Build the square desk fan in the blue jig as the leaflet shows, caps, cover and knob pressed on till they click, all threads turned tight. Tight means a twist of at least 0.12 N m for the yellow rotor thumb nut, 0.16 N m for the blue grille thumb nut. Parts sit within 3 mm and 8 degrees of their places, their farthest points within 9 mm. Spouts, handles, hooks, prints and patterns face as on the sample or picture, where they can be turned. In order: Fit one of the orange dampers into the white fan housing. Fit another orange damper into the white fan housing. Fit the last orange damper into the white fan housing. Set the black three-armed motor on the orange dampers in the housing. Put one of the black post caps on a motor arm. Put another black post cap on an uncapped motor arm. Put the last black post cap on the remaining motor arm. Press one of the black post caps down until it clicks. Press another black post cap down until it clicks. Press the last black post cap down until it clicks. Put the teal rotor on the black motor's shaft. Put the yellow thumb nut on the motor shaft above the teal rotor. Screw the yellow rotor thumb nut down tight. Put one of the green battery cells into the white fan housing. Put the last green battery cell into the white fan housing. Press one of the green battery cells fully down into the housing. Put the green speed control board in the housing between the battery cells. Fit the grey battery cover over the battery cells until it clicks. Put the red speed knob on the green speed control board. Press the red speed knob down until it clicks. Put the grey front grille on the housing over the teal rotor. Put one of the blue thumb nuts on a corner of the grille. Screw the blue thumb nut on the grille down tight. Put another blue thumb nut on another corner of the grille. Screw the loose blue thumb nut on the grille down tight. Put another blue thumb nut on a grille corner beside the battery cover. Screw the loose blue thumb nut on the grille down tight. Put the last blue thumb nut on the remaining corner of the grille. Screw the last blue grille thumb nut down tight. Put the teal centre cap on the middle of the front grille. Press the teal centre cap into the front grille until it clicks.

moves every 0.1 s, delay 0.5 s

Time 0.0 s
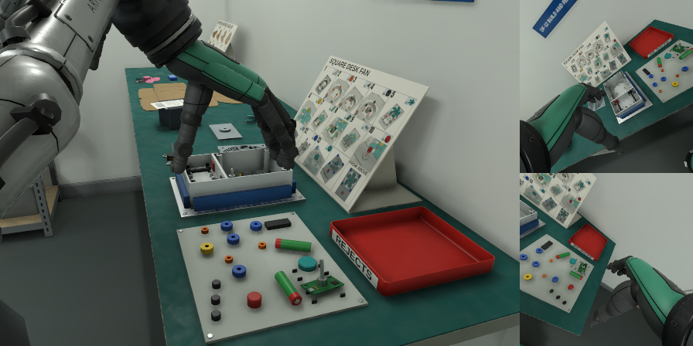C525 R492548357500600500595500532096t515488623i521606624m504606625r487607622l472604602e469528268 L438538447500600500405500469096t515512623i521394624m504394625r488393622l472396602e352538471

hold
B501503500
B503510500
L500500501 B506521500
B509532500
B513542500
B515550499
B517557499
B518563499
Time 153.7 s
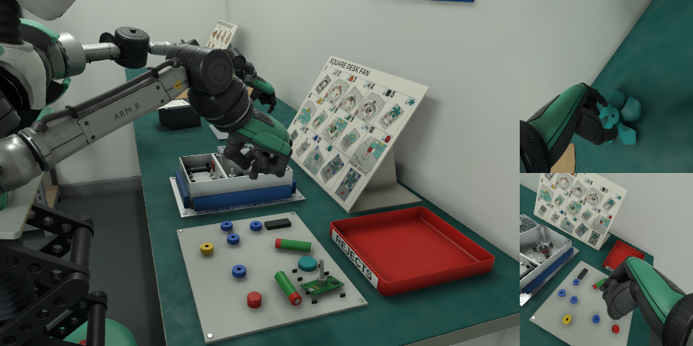C525 R498570396487595528591500542000t521544580i518548625m506543574r490540567l478539560e424547315 L502605605491596528405499470031t515485624i515422625m507456574r490460566l479461560e409545549

hold
hold
Lt500497500i500503500
Lt500495500i500505500
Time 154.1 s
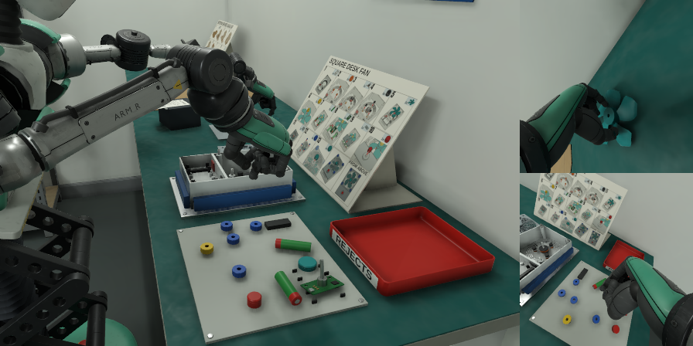C525 R498570396487595528591500542000t521544580i518548625m506543574r490540567l478539560e424547315 L502608605491595529405499470031t515485624i515422625m507456574r490460566l479461560e409546549

Lt500495500i500505500
Lt500496500i500505500
Lt500496500i500505500
Lt500496500i500505500
Lt500496500i500505500
Lt500501500i500501500
Lt500496499i500505499r500500499l500500499
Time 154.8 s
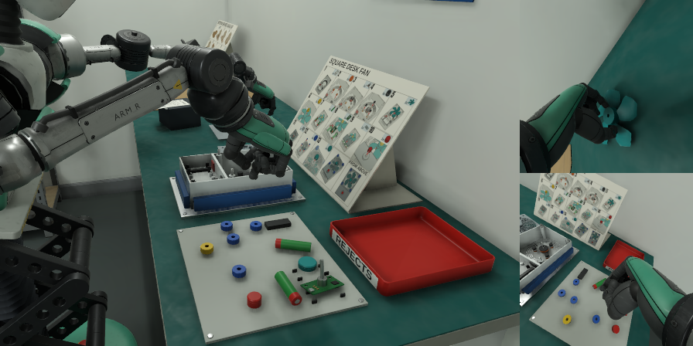C525 R498570396487595528591500542000t521544580i518548625m506543574r490540567l478539560e424547315 L502608605491595529405500470024t515480624i515427625m507456574r490460566l479461560e409546549

Lt501490498i501510497m500500497r500500497l500500497
Lt501486497i502513496
L500498500i502512497m500500497r500500497l501500497
L500495500m500500497r500500497l501499498
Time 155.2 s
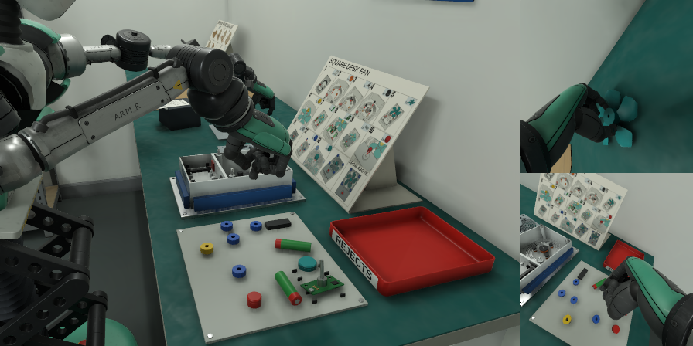C525 R498570396487595528591500542000t521544580i518548625m506543574r490540567l478539560e424547315 L502608605491595529405500470019t515478624i515430626m507456574r490460566l479461560e409546549

L500489500m500500497r500500497l501499498
L499484498m500500497r500500497l500500498
L499480490500499500500m500500497r500500497l500500498e491482504
L499478479500498500500
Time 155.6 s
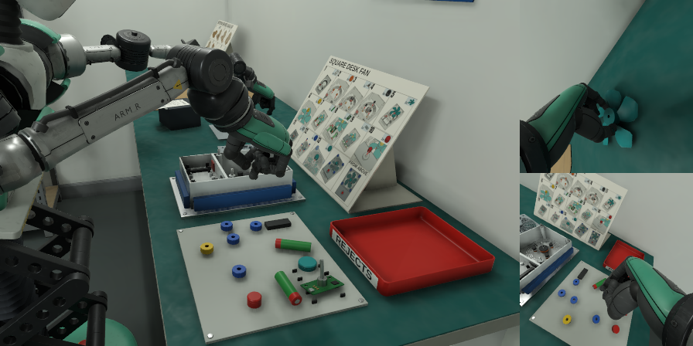C525 R498570396487595528591500542000t521544580i518548625m506543574r490540567l478539560e424547315 L502608605491595529405500470018t515477624i515433625m507456571r490460564l479461557e409546549

L498478464500496500500m500500497r500499497l500499498
L498482451500495500500
L497485441500494500500
L497487436500493500500t502487497m500499498r499499499l500499499e495479499
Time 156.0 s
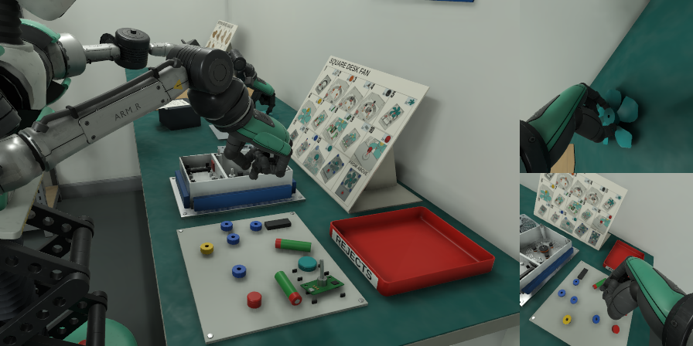C525 R498570396487595528591500542000t521544580i518548625m506543574r490540567l478539560e424547315 L502604605491595529405500470018t515477624i516433625m507456568r490460561l479460555e409544549

L497487433500493500500
L498487432500493501500
L498488431499493501500i501512497r500498499
L498488431499492501500e515485485
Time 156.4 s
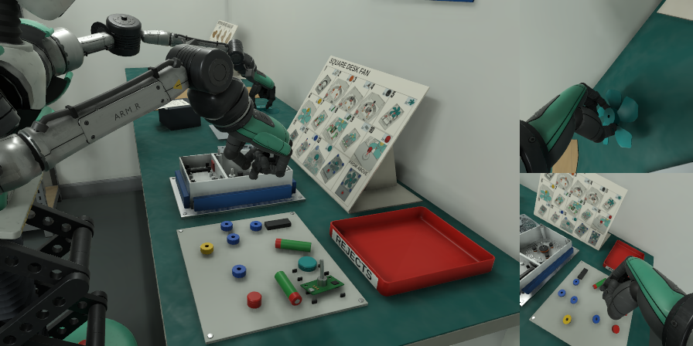C525 R498570396487595528591500542000t521544580i518548625m506543574r490540567l478539560e424547315 L502596589490595528406500465018t515477624i516433625m507456564r490459557l479459552e401533553

L497488431499492500500e519482481
L497487432500493500500
L497487432500493501500
L497489431500493501500e528489470
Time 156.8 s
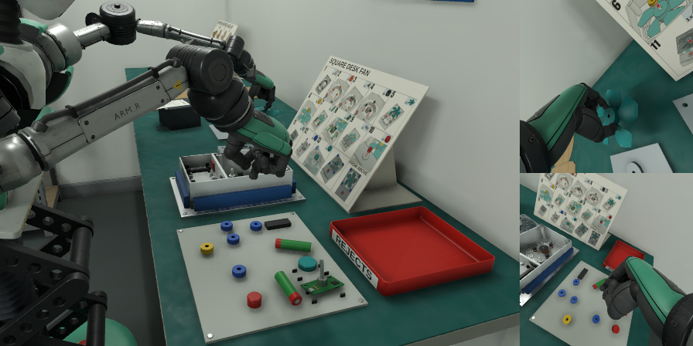C525 R498570396487595528591500542000t521544580i518548625m506543574r490540567l478539560e424547315 L501592565488595527410500457018t515477624i516432625m507455563r490458557l478458551e401528551

L498489431499493501500e526487467
L498490432499493501500
L497491433500492500500
L496494432500492500500
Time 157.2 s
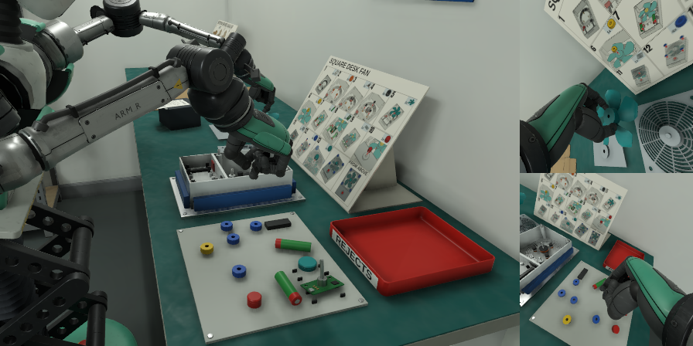C525 R498570396487595528591500542000t521544580i518548625m506543574r490540567l478539560e424546315 L500587538486596525415501448018t515477624i515432625m507455563r490457556l478458551e408521545

L497498433500493500500e526500454
L497502435500494501500e522501453
L497508444500494501500e519505456
L497513455499495500500
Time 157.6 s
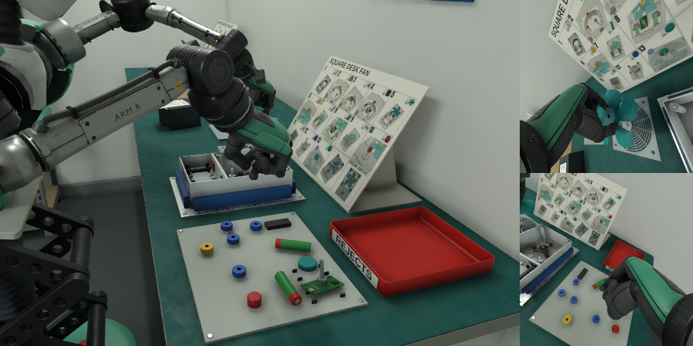C525 R498570396487595528591500542000t521544580i518548625m506543574r490540567l478539560e424547315 L499582510482596523420500439018t515477624i515432625m507455563r490457556l478458551e419517532

L498517471499497500500
L499519483
R500499500 L500515493500499500500
L501510498
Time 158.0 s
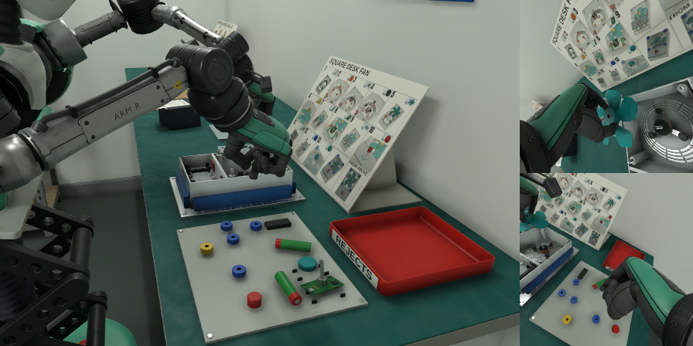C525 R498570396487595528591500542000t521544580i518548625m506543574r490540567l478539560e424547315 L498581483480596522427500431018t515477624i515432625m507455563r490457556l478458551e429517514

L500505501e501506503
Re500502500
hold
hold
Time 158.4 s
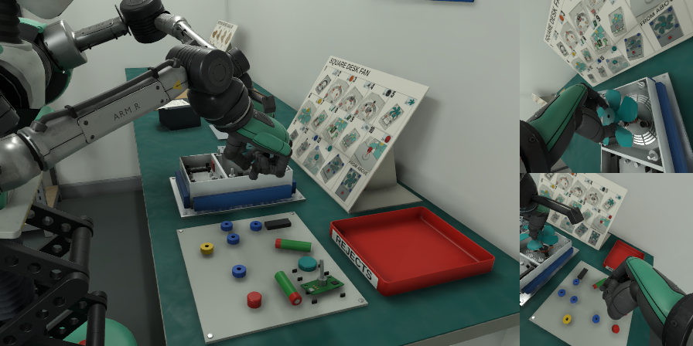C525 R498570396487595528591500542000t521544580i518548625m506543574r490540567l478539560e424546315 L497588469479596520431500428018t515477624i515432625m507455563r490457556l478458551e434521503

Lt500487497
hold
hold
hold
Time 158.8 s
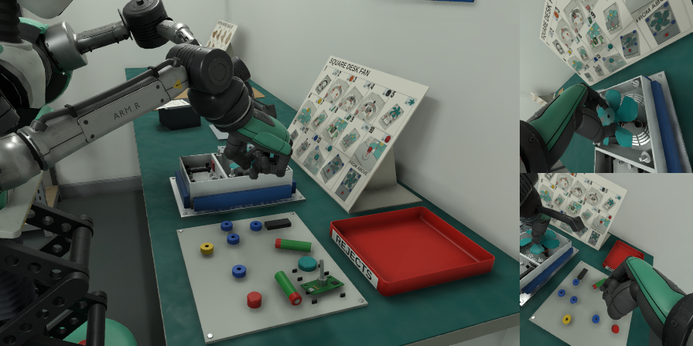C525 R498570396487595528591500542000t521544580i518548625m506543574r490540567l478539560e424547315 L497591468479596520431500427018t515477624i515432625m507455563r490457556l478458551e435524503

hold
hold
hold
hold
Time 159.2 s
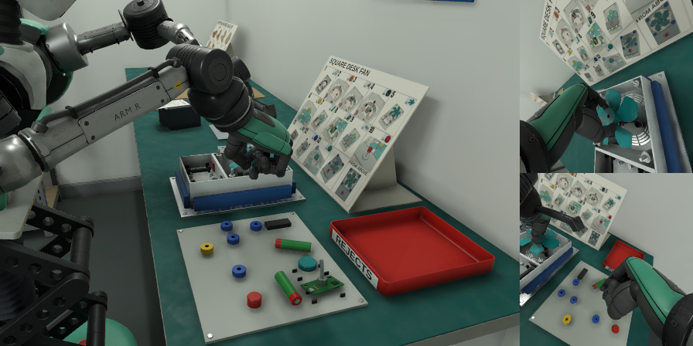C525 R498570396487595528591500542000t521544580i518548625m506543574r490540567l478539560e424547315 L497590468479596520431500427018t515476624i515432625m507455563r490457556l478458551e435524503

L500500500500498500500
L501500500500496500500e502507499
L501502500500494501500e503511498
L501504501500494501500
L500506501e503510499
L500506500e502510502
L500504500e502511503
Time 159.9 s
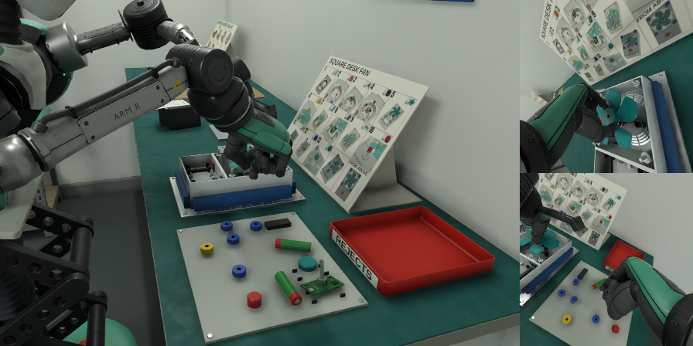C525 R498570396487595528591500542000t521544580i518548625m506543574r490540567l478539560e424547315 L497591468479596520432500426018t514476624i515432625m507455563r490457556l478458551e435524503

L500501500e501508503
hold
hold
hold
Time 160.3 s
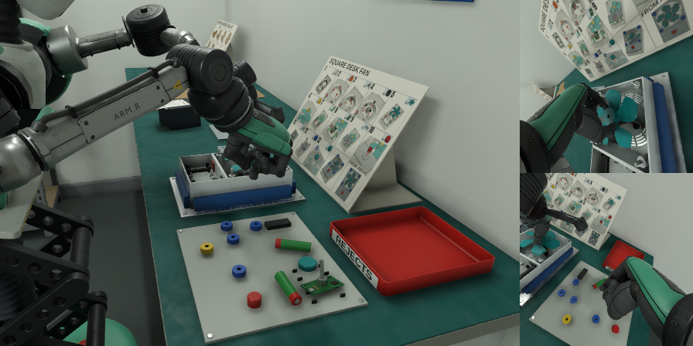C525 R498570396487595528591500542000t521544580i518548625m506543574r490540567l478539560e424547315 L497592468476595518437499422018t514476624i515432625m507455563r490457556l478458551e436528502

L500502500
L500505500
L500508500
L500511500e502510500
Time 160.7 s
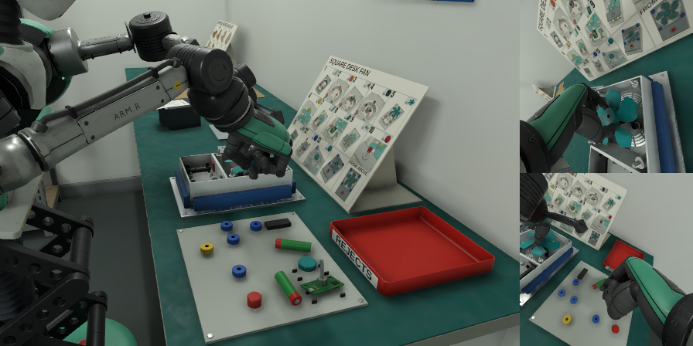C525 R498570396487595528591500542000t521544580i518548625m506543574r490540567l478539560e424547315 L497593468477595518437499422018t514476624i515432625m507455563r490457556l478458551e437531503

L500511500
L500510501
L500507501
L499504500e501508502
hold
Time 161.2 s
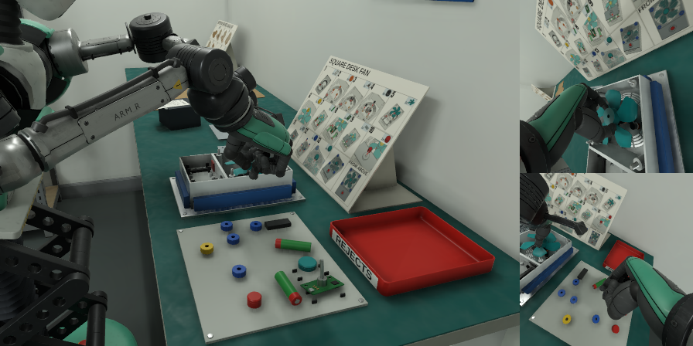C525 R498570396487595528591500542000t521544580i518548625m506543574r490540567l478539560e424547315 L497595468476595518437499422018t514476624i515432625m507455563r490457556l478458551e437532503

hold
hold
hold
L500501500t501494499i501506499
